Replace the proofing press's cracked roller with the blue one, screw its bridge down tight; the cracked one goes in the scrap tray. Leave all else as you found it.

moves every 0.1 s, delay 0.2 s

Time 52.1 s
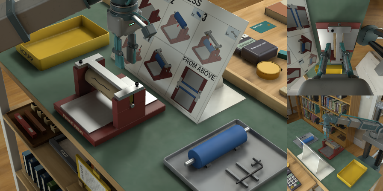C537 R489661499500600499420500440024e467613493

R474498519501557500500
R474499519501556500500
R474500519501556500500
R474501519500557501500
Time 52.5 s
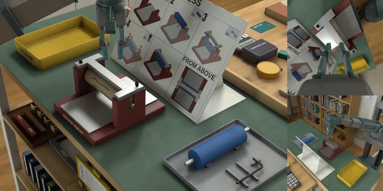C537 R481659505500600499400500499024e459612498

R474503519500557501500
R474504519500557500500
R475505519500557500500
R475507518500557500500
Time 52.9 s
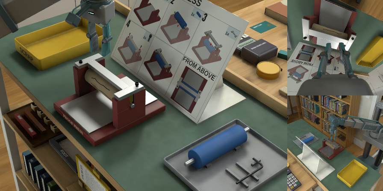C537 R472660511500600499419500559024e451612503

R476511517500556500500
R477514516500556500500
R481518514501555500500
R485521511501554500500
